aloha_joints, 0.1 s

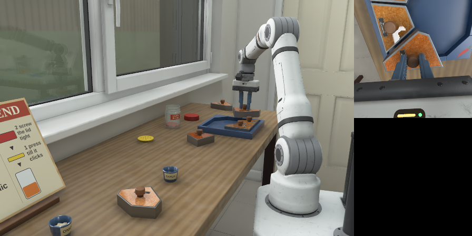R joints 70 24 88 0 68 -147, 252 -520 92, -1 0 -100, 98 -22 -1, 23. Torso joints 358. Base. Camera 166 983 415, 25 -93 -25, -96 -26 1
[1.215, 0.420, 1.532, -0.003, 1.195, -2.564, 0.21, 0.358, 0.000, 0.000, 0.000]

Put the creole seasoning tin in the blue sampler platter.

[1.213, 0.420, 1.540, -0.004, 1.185, -2.559, 0.11, 0.358, 0.000, 0.000, 0.000]
